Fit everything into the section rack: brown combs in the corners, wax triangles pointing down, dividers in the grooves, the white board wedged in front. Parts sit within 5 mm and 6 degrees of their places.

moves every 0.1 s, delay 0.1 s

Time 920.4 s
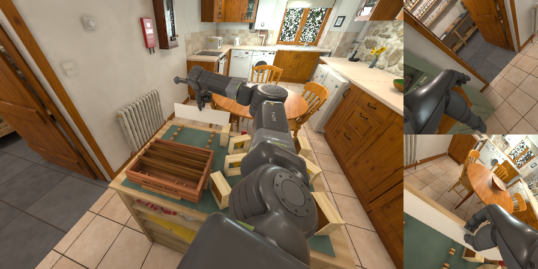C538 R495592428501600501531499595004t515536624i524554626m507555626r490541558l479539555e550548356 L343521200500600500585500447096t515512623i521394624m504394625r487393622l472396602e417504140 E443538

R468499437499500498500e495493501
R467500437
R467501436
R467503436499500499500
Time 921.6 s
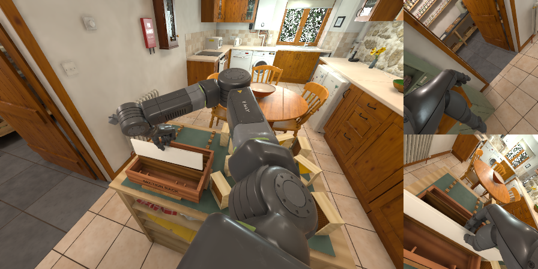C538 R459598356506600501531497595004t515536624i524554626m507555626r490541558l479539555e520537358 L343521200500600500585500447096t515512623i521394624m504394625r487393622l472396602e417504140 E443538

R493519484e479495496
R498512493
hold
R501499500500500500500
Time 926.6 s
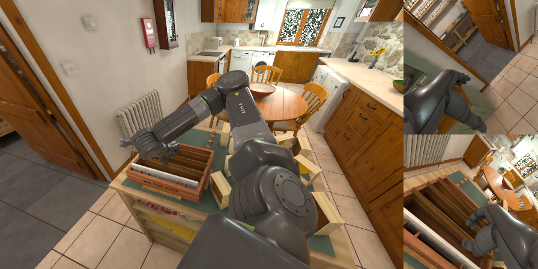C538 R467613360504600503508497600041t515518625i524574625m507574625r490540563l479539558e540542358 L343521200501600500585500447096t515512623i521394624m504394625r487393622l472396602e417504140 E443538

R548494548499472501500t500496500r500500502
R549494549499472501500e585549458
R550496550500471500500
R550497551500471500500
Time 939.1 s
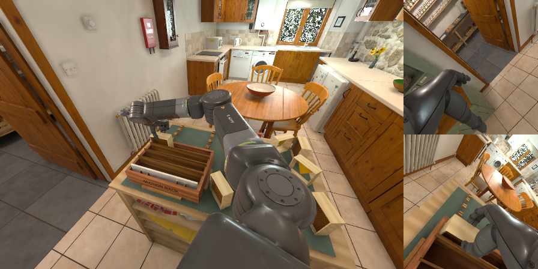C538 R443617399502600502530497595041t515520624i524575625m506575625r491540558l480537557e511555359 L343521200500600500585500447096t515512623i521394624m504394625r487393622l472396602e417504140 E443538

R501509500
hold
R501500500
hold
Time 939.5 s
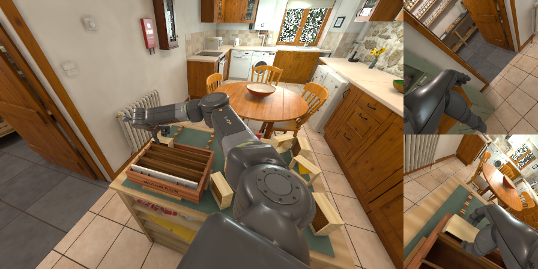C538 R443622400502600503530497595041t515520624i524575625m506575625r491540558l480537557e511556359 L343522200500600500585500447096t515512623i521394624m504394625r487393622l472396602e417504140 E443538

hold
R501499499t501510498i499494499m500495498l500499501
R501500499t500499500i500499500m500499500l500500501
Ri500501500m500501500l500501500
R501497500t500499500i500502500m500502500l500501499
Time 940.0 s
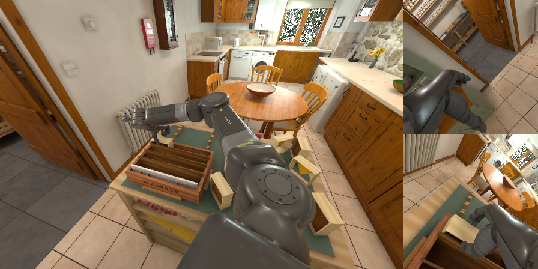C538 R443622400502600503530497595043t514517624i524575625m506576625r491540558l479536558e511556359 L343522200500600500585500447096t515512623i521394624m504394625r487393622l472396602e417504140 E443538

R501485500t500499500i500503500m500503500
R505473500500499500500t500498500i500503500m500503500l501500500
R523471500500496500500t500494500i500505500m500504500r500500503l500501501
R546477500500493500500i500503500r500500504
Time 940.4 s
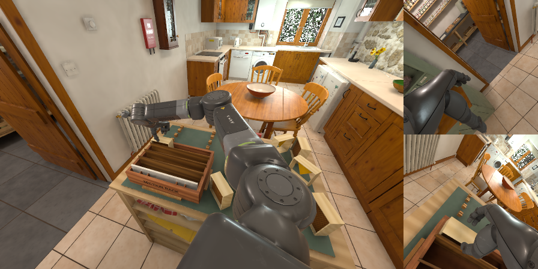C538 R444616400502600503529497596048t514516624i524579625m506579625r491540558l479537557e512555359 L343522200500600500585500447096t515512623i521394624m504394625r487393622l472396602e417504140 E443538

R563484502500490500500t501497500r500499503
R568490502499489500500r499501504l500501501
R568494502499489500500r499501504
R567496502499489500500l500501501
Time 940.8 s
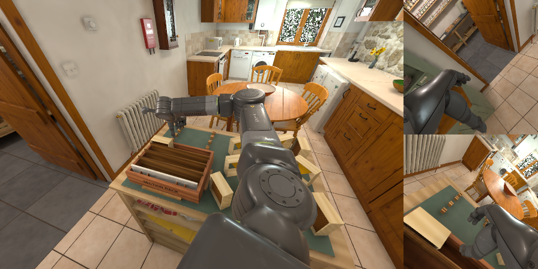C538 R471610401501600503514497599055t515512624i524581625m506582625r490540564l479539558e544553358 L343522200500600500585500447096t515512623i521394624m504394625r487393622l472396602e417504140 E443538

R567496502499489500500r500500502l500500501
R567498501499489500500e568509466
R568499501499488500500e564512460
R567500501500488500500e557513456
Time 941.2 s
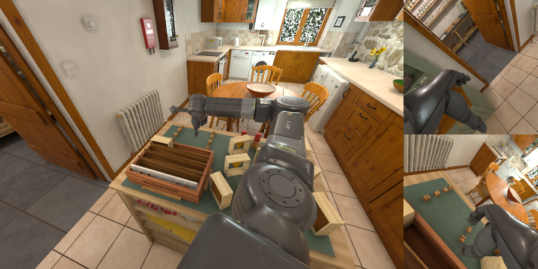C538 R499608401501600502497498600055t515512624i524581625m506582625r490540566l478539559e572555345 L343521200500600500585500447096t515512623i521394624m504394625r487393622l472396602e417504140 E443538

R567500502500489501500e552511453
R566502502499489501500e544509453
R567504503499489500500e536508455
R566505503500489499500e530506457
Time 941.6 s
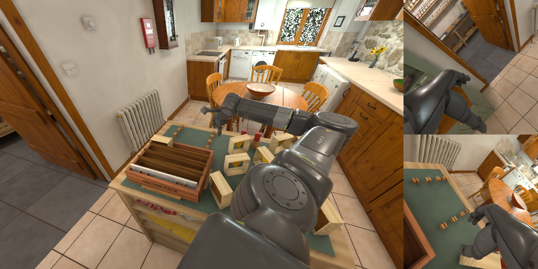C538 R522609403499600502484498599055t515512624i524581625m506582625r490540566l478539559e587559331 L343521200500600500585500447096t515512623i521394624m504394625r487393622l472396602e416504140 E443538

R563507502500489499500e524505461
R556509502500490500500e517504469
R543512501500492500500e511503478
R529513501500495500500e506503487
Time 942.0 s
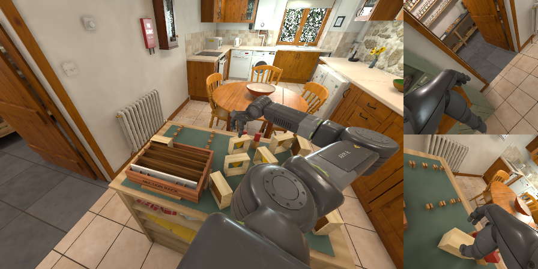C538 R548613404499600501469498595055t515512624i524581625m506582625r490540566l478539559e598561314 L343521200500600500585500447096t515512623i521394624m504394625r487393622l472396602e416504140 E443538

R514508501e502502495
Re501503497
hold
hold
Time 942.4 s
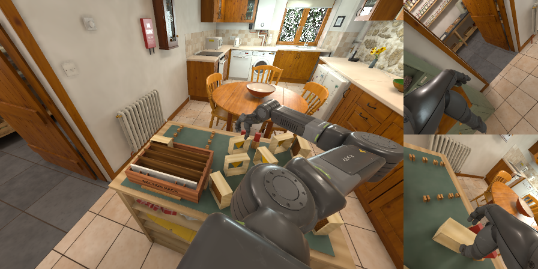C538 R552616404499600501467498594055t515512624i524581625m506582625r490540566l478539559e598562312 L343521200500600500585500447096t515512623i521394624m504394625r487393622l472396602e416504140 E443538

hold
hold
hold
R497500501
R496500501
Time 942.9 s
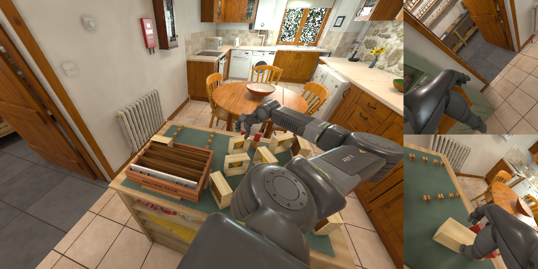C538 R552615404499600501467498594055t515512624i524581625m506582625r490540566l478539559e598562312 L343521200500600500585500447096t515512623i521394624m504394625r487393622l472396602e416504140 E443538

hold
hold
hold
R499505500
R499510501
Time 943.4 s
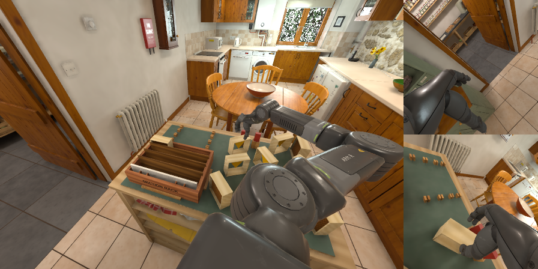C538 R552616404499600501467498594055t515512624i524581625m506582625r490540566l478539559e598562313 L343521200500600500585500447096t515512623i521394624m504394625r487393622l472396602e416504140 E443538

R499514501
R498513501
R499511500 L498500500
R499508500
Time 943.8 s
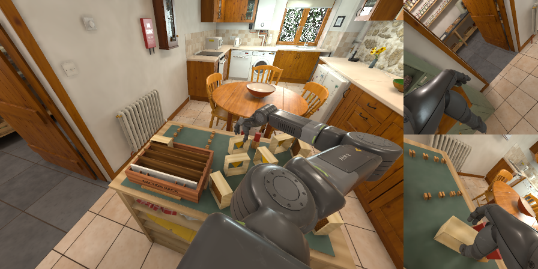C538 R552621404499600501467499594055t515512624i524581625m506582625r490540566l478539559e598563313 L343521200500600500585500447096t515512623i521394624m504394625r487393622l472396602e416504140 E443538

R499504500
hold
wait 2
Rt500506500i500494500m500495500
Rt500512500i500489500m500489500
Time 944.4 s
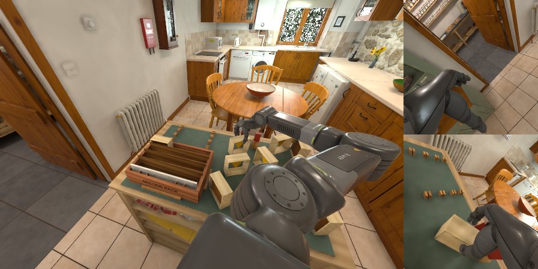C538 R552623404499600501467498594055t515512624i524581625m506582625r490540566l478539559e598563314 L343521200500600500585500447096t515512623i521394624m504394625r487393622l472396602e416504140 E443538

Rt500512500i500489500m500489500
Rt500504500i500499500m500499500
Rt501511498i499498499m500498499r500500498l501501498
Rt501518496i499494498m499495497r500500497
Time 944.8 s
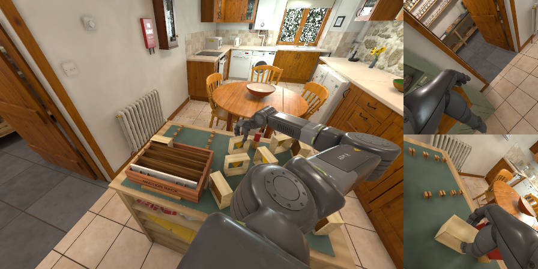C538 R552623404499600501467498594043t515517625i524575626m507575626r490540566l478539559e598563314 L343521200500600500585500447096t515512623i521394624m504394625r487393622l472396602e416504140 E443538

Rt501516497m499493498r500500497l501501497
Rt501517496i499489498m500490497r500500497
Rm500490498r500500497l500500498
Rr500500497l500500498
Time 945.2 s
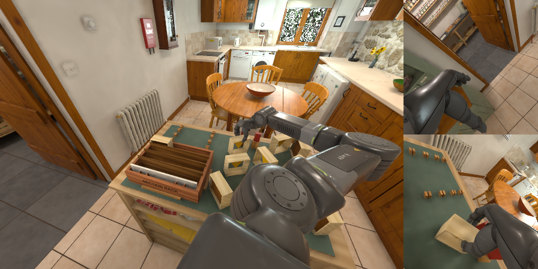C538 R552623404499600501467498594041t515519624i524575625m506575625r490540561l479540556e598563314 L343521200500600500585500447096t515512623i521394624m504394625r487393622l472396602e416504140 E443538

Rr500500497l500500498
Rl502499501
hold
hold
Rl501499502
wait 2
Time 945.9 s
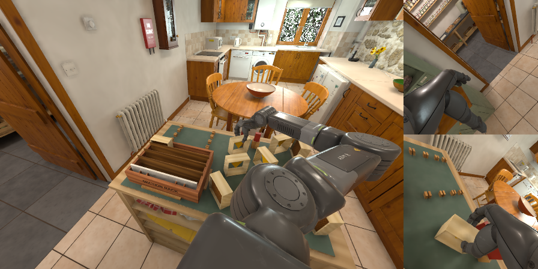C538 R552623404499600501467498594041t515519624i524575625m506575625r490540559l480538556e598563314 L343521200500600500585500447096t515512623i521394624m504394625r487393622l472396602e416504140 E443538

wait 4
R499487500
R499473500
R498456500e502495497
R498444500e501494499
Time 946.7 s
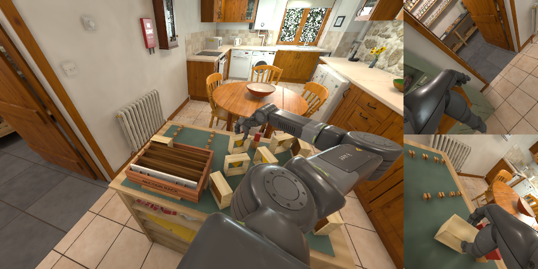C538 R552616404499600502467498594041t515519624i524575625m506575625r490540559l480538557e598561313 L343521200500600500585500447096t515512623i521394624m504394625r487393622l472396602e416504140 E443538

R498434500e500491502
R495432499e498487507
R477442496499504499500e494488515
R455454494500509499500
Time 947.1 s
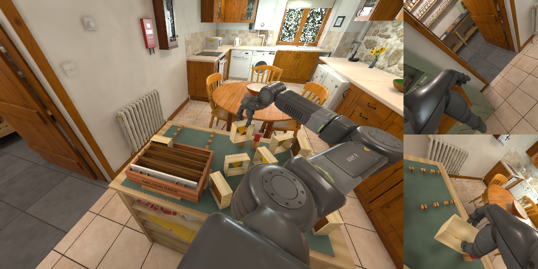C538 R551594404499600502467498594041t515519624i524575625m506575625r490540559l480538557e598559314 L343521200500600500585500447096t515512623i521394624m504394625r487393622l472396602e416504140 E443538

R438471492500513499500
R431482491500515500500
R429491490500516500500
R428495490500516500500
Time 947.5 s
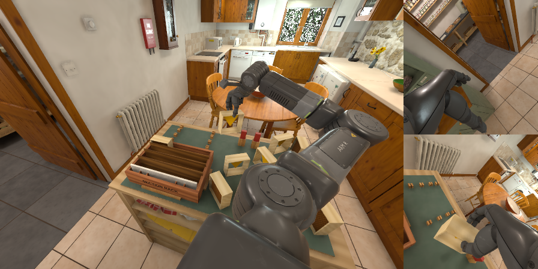C538 R527580401500600502485498599041t515519624i524575625m506575625r490540559l480538557e588553330 L343521200500600500585500447096t515512623i521394624m504394625r487393622l472396602e416504140 E443538

R429499490500516500500
R429501490500516500500
R429505490500516500500
R429509490500516500500
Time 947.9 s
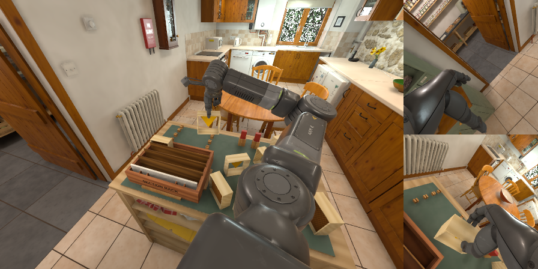C538 R503580397501600502504498600041t515519624i524575625m506575625r490540559l480538557e573552344 L343521200500600500585500447096t515512623i521394624m504394625r487393622l472396602e417504140 E443538

R433514490500515500500
R440519491500513500500e437505523
R458522493500509500500
R475522496500506501500
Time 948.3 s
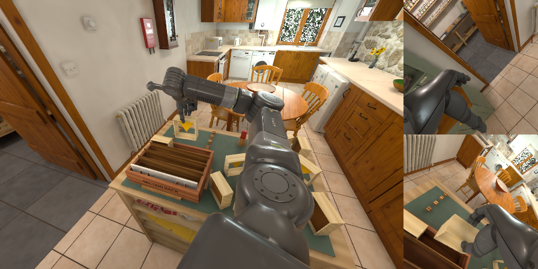C538 R474587392501600501527499596041t515519624i524575625m506575625r490540559l480538557e542555358 L343521200500600500585500447096t515512623i521394624m504394625r487393622l472396602e417504140 E443538

R491515498
hold
R501499499
hold
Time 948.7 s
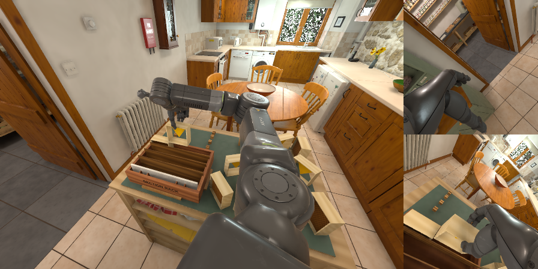C538 R469592392501600501530499595041t515519624i524575625m506575625r490540559l480538557e540556359 L343521200500600500585500447096t515512623i521394624m504394625r487393622l472396602e417504140 E443538

hold
hold
hold
R502499500
hold
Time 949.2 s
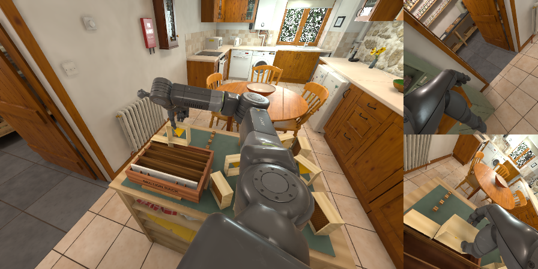C538 R469592392500600501530499595041t515519624i524575625m506575625r490540559l480538557e540556359 L343521200500600500585500447096t515512623i521394624m504394625r487393622l472396602e417504140 E443538

hold
hold
R500504500
R500509500
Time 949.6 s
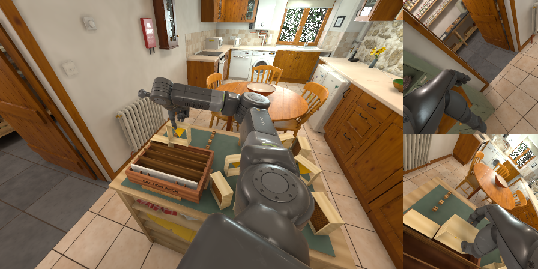C538 R470592392500600501530499595041t515519624i524575625m506575625r490540559l480538557e540556359 L343521200500600500585500447096t515512623i521394624m504394625r487393622l472396602e417504140 E443538

R501512500
R501511500
R501511500
R500511499
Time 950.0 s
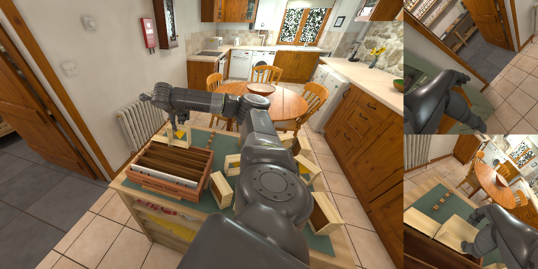C538 R470596392500600501530499595041t515519624i524575625m506575625r490540559l480538557e541557359 L343521200500600500585500447096t515512623i521394624m504394625r487393622l472396602e417504140 E443538

R500511498
R499511496
R499509497
R500508498
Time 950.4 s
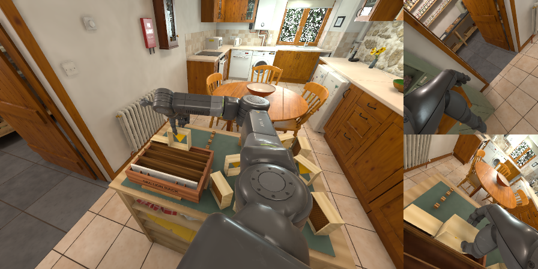C538 R470602391500600501530499595041t515519624i524575625m506575625r490540559l480538557e541559358 L343521200500600500585500447096t515512623i521394624m504394625r487393622l472396602e417504140 E443538

R500507499
R500506500
R500503500
hold
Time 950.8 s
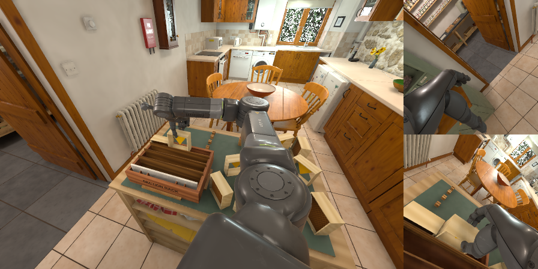C538 R470605391500600501530499595041t515519624i524575625m506575625r490540559l480538557e541559358 L343521200500600500585500447096t515512623i521394624m504394625r487393622l472396602e417504140 E443538

hold
R500508500
R499518500
R498526501
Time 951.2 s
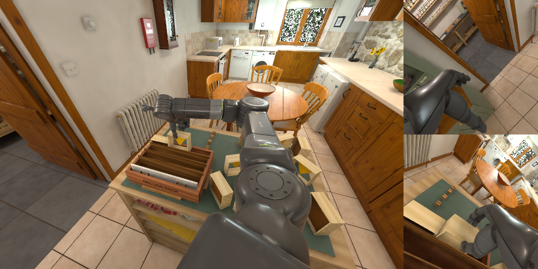C538 R469608391500600501530499595041t515519624i524575625m506575625r490540559l480538557e541560358 L343521200500600500585500447096t515512623i521394624m504394625r487393622l472396602e417504140 E443538

R498527501
R500525500
R501519500
R500513500
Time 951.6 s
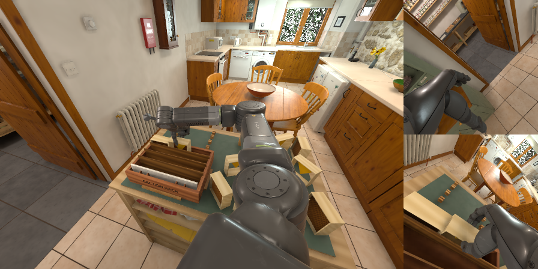C538 R469618392500600501530499595041t515519624i524575625m506575625r490540559l480538557e540563358 L343521200500600500585500447096t515512623i521394624m504394625r487393622l472396602e417504140 E443538

R500509499
R500505499
hold
hold
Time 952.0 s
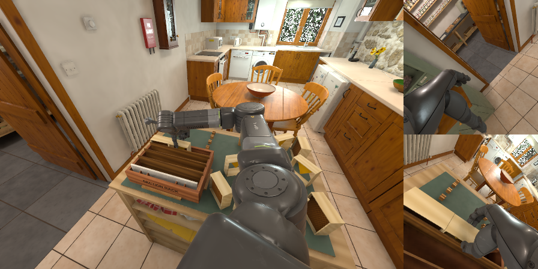C538 R469621392500600501530499595041t515519624i524575625m506575625r490540559l480538557e540564358 L343521200500600500585500447096t515512623i521394624m504394625r487393622l472396602e417504140 E443538

hold
Rt500509498i500495499m500495499l500499501
Rt499500500i500499500m500499500l500500501
Rt500499500i500501500m500501500l500501500
R500497500t500499500i500502500m500502500l500501500
R501486500t500499500i500503500m500503500
R505474500t500498500i500503500m500503500l501500500e505489500
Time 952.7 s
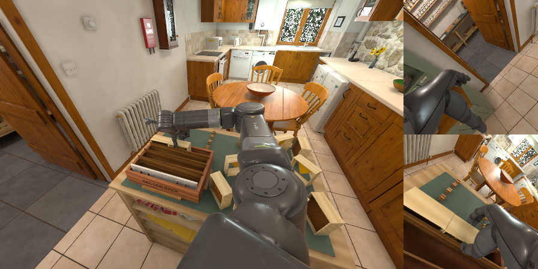C538 R469620392501600501530499595046t515516624i524577625m506577625r490540559l479538557e540563358 L343521200500600500585500447096t515512623i521394624m504394625r487393622l472396602e417504140 E443538

R524472500500501500500t500495500i500505500m500505500r500500502l501500501
R546479500500503500500t500496500r500500504
R562487501500505500500r500499504l500500501
R568490501500506500500r500500502l500500501
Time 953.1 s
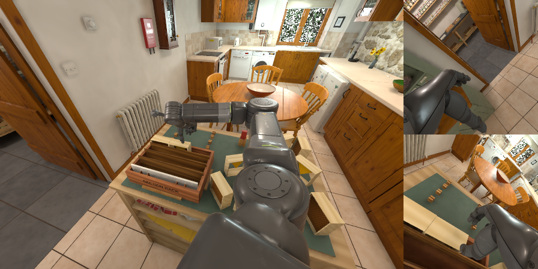C538 R481612392500600501532499595054t515512624i524581625m506582625r490540562l479538558e548559357 L343521200500600500585500447096t515512623i521394624m504394625r487393622l472396602e417504140 E443538

R569493501500508500500r500500502
R568495500500509500500r500500502l500501501
R567496500500511499500r500500502e545486469
R566496501499512499500r500500502l500501501
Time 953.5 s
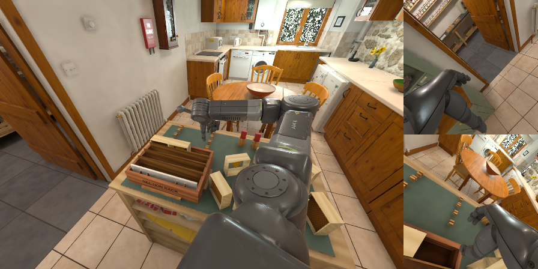C538 R512609393501600502544498590055t515512624i524582625m506582625r490540565l479539559e574551343 L343521200500600500585500447096t515512623i521394624m504394625r487393622l472396602e417504140 E443538

R566497501499514500500
R568498501500515500500
R568499501500516500500
R567498502500517500500e524491468
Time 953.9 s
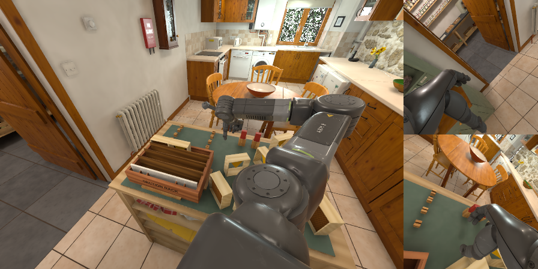C538 R535608393500600501559499581055t515512624i524582625m506582625r490540566l479539560e585547333 L343521200500600500585500447096t515512623i521394624m504394625r487393622l472396602e417504140 E443538

R566498502500518499500e520493471
R566499501500519499500e516494474
R567500501500521499500e513496478
R566500502500522500500
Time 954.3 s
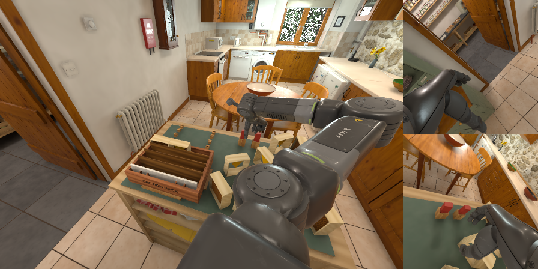C538 R563608394501600501578499563055t515512624i524582625m506582625r490540566l479539560e593543321 L343520200500600500585500447096t515512623i521394624m504394625r487393622l472396602e417504140 E443538

R566501502500523500500
R567501502500524499500
R567502501500525499500
R566502501500525499500
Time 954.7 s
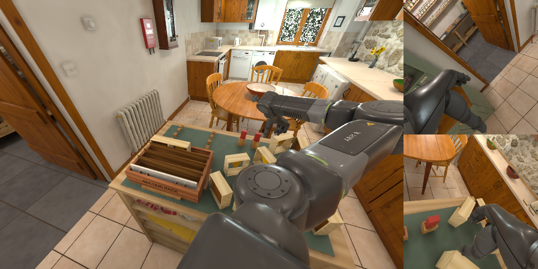C538 R594609395501600500595499530055t515512624i524582625m506582625r490540566l479539560e596542315 L343521200500600500585500447096t515512623i521394624m504394625r487393622l472396602e416504140 E443538

R566503501500526499500e498508506
R565504502500527499500
R562506501500527499500
R557508502500525499500
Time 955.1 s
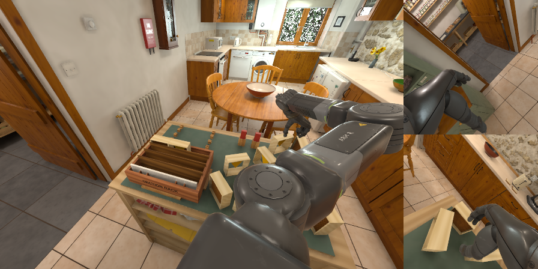C538 R620611395501600499600499494055t515512624i524582625m506582625r490540566l479539560e594546320 L343521200500600500585500447096t515512623i521394624m504394625r487393622l472396602e416504140 E443538

R544510502501520499500
R529510501501514499500
R514506500500507499500
R504501500500503499500
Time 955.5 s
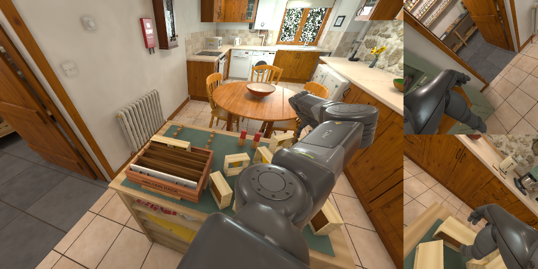C538 R634615395501600500596499473055t515512624i524582625m506582625r490540566l479539560e590550326 L343520200500600500585500447096t515512623i521394624m504394625r487393622l472396602e416504140 E443538

hold
hold
hold
hold
hold
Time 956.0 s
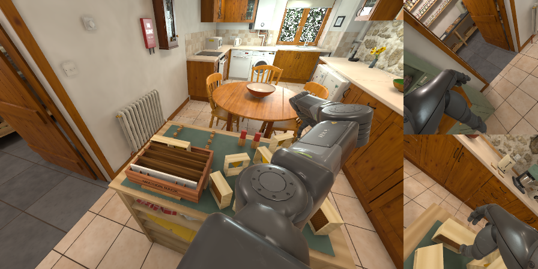C538 R635615396501600500596499472055t515512624i524582625m506582625r490540566l479539560e589550328 L343521200500600500585500447096t515512623i521394624m504394625r487393622l472396602e416504140 E443538

R497499500
hold
hold
hold
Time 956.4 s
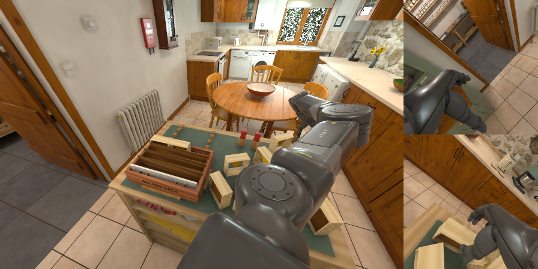C538 R634615396501600500596499472055t515512624i524582625m506582625r490540566l479539560e589550328 L343521200500600500585500447096t515512623i521394624m504394625r487393622l472396602e416504140 E443538

R499504501
R500510502500499500500
R499513502
R499512501
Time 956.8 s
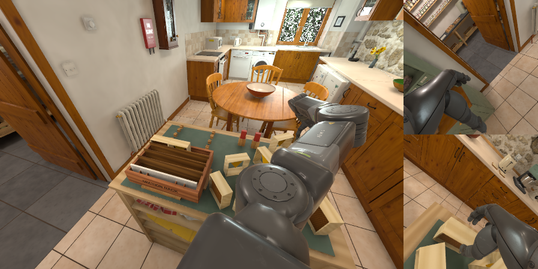C538 R634618396501600500596499473055t515512624i524582625m506582625r490540566l479539560e589551329 L343521200500600500585500447096t515512623i521394624m504394625r487393622l472396602e416504140 E443538

R499510500
R499507500
hold
hold
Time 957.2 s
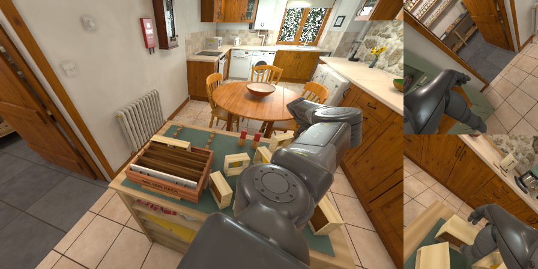C538 R634623397501600500596499473055t515512624i524582625m506582625r490540566l479539560e588554330 L343521200500600500585500447096t515512623i521394624m504394625r487393622l472396602e416504140 E443538

hold
hold
R499499499
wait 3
Rt500506500i500494500m500494500
R499499499t500512500i500489500m500489500
Rt500512500i500489500m500488500
